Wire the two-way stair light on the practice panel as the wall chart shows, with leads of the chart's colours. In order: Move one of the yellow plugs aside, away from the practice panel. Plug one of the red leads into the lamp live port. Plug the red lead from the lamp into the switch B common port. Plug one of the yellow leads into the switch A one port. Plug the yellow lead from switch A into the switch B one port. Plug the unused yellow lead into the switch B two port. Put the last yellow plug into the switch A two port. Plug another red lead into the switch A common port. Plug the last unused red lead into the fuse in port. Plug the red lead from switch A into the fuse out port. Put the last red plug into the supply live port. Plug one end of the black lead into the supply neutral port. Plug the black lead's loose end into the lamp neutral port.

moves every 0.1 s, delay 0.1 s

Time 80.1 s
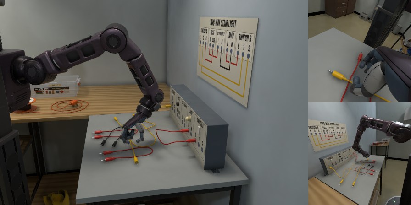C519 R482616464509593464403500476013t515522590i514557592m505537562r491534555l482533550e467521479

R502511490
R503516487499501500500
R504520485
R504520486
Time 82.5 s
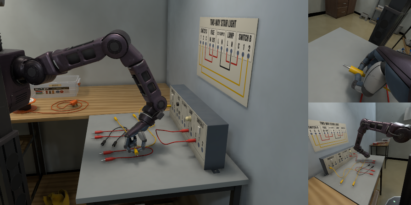C519 R485620456508593463403500477002t515528590i515547591m505537554r492535549l482534544e469525477

Rm500501499r500501498l500501499
hold
hold
R499496501
R500493500500499499500
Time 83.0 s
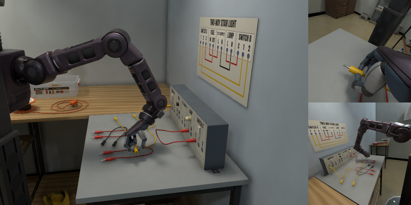C519 R485620456508593463403500477002t515528590i515547591m505538553r492536547l482534543e469525477

R502489500501497499500
R504487500501493498500
R509485499501488497500
R514484499502483496500
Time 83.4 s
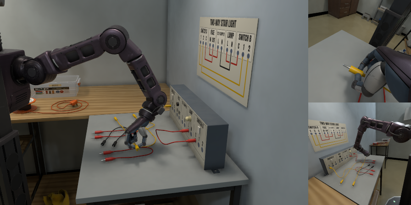C519 R486616456511593464404501473002t515528590i515547591m505538553r492536547l482534543e467521478

R519487498504478495500
R522491497505473494500
R525493497506470494500
R526493497507469494500
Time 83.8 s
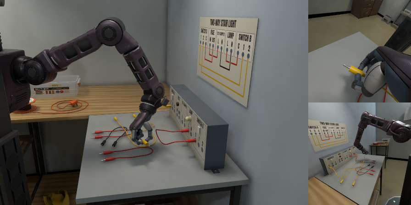C519 R494611455527593475417509445002t515528590i515547591m505538553r492536547l482534543e464514478

R527494496508469495500
R527494496508468495500
R527494496508468496500
R527495497508469497500
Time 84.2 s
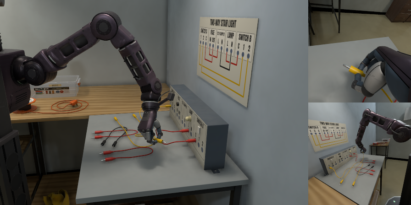C519 R506609454539592500449522417002t515528590i515547591m505538553r492536547l482534543e461510475

R526497497508472499500
R526499497507474499500
R524503499506477500500
R521507500505480500500
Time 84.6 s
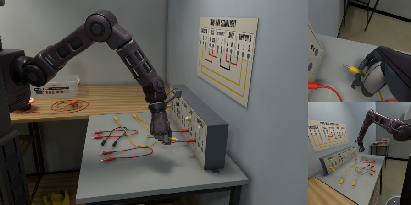C519 R518608454535590527487533407002t515528590i515547591m505538553r492536547l482534543e459511464

R519510502504485500500
R516512503503489500500
R513511503502493500500
R509509502501495500500
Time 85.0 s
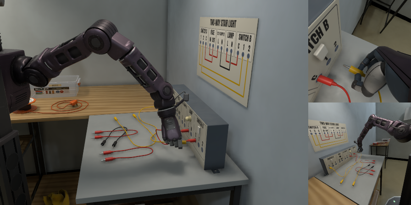C519 R526612455526587541510540409002t515528590i515547591m505538553r492536547l482534543e461521455

R505505502501497500500
R503503502500498500500
R501501501500499500500
hold
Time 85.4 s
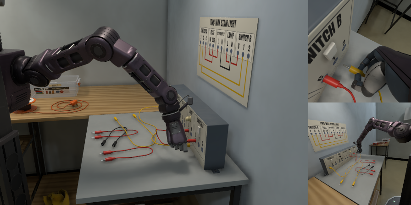C519 R529614455524587543513541410002t515528590i515547591m505538553r492536547l482534543e462523454

hold
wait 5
R500499502
R502499502500500499500
R505499502
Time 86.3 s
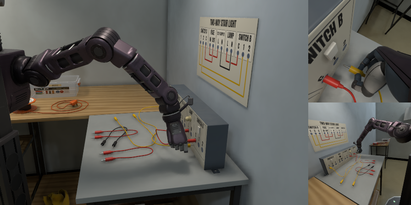C519 R529615455524587543513541410002t515528590i515547591m505538553r492536547l482534543e462524454

R508500502500499498500
R509500503
R508499503
R505499503
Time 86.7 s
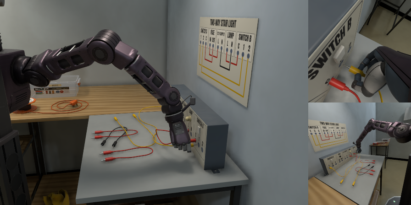C519 R533615456525586543515541410002t515528590i515547591m505538553r492536547l482534543e463526455

R502499502
R501499501
R500499501
hold
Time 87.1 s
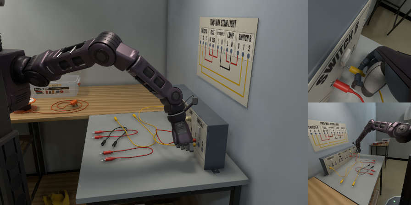C519 R534615456525586543515541410002t515528590i515547591m505538553r492536547l482534543e464527455

hold
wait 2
R501499501
R503499502t503522485i505479483l500501500
R505499503t504524483i506478481
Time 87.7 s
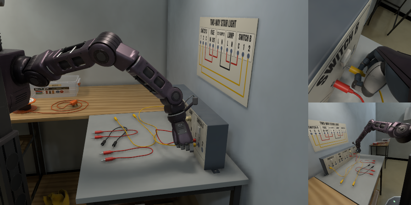C519 R534615456526586543515541410002t514528590i515547591m505538553r492536547l482534543e464527455

R507499504t505526482i506476480
R508499505
R507498505
R508498505500500499500
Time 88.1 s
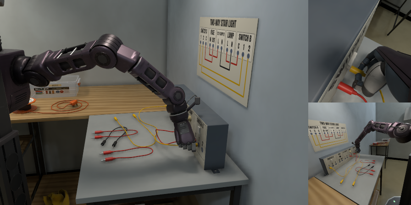C519 R536614457525587543515541410001t514530590i515548592m505538553r492536547l481535543e465530456

R509499506i506475478
R509499506
hold
hold
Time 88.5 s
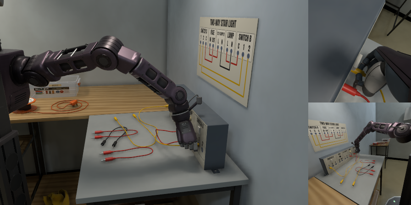C519 R538614457525587543514540410000t513530590i515549592m505538553r492536547l481535543e465531456

R503499503
R501499502
R499499501
R498500501
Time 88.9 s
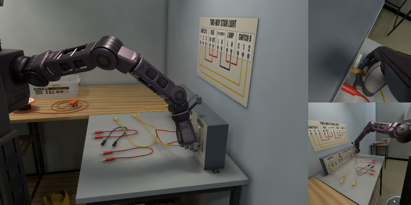C519 R538614457526587543515540410000t513530590i515549592m505538553r492536547l481535543e465530456

R497500500
R497500500
hold
hold
